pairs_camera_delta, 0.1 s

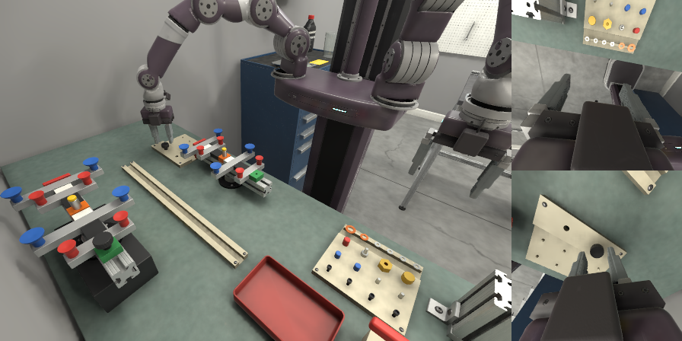R -342 -117 865, -2 79 61, -100 3 -7, 39. L 372 15 459, -2 80 60, -75 -41 51, 94. Base. Camera 501, 3 -79 -61

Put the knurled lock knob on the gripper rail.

R: position x=-1 y=+11 z=+9 rotation rx=-0.1 ry=-0.1 rz=+0.1 | L: position x=+0 y=+0 z=+0 rotation rx=+0.1 ry=+0.0 rz=+0.0 | base forward=+0 left=+0 turn_left=+0.0
